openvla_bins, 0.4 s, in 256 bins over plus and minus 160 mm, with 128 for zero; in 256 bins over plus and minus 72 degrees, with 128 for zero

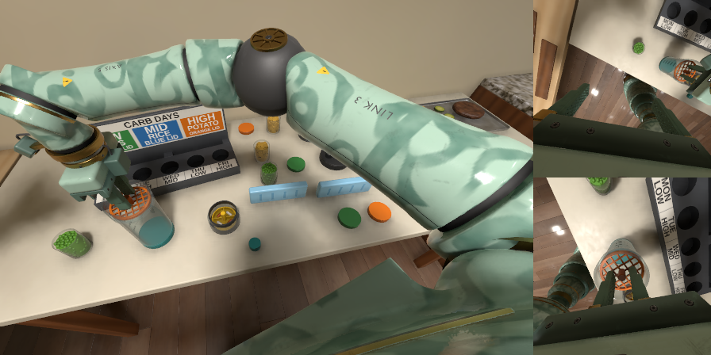R -282 39 436, 0 63 78, -19 -76 62, 25. L -465 34 197, 0 63 78, 90 -34 28, 110. Base. Head -26 51. Camera 530, 0 -63 -78

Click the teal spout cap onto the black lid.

143 107 98 128 132 132 129 128 128 128 128 128 128 255 128 128 128 128 128
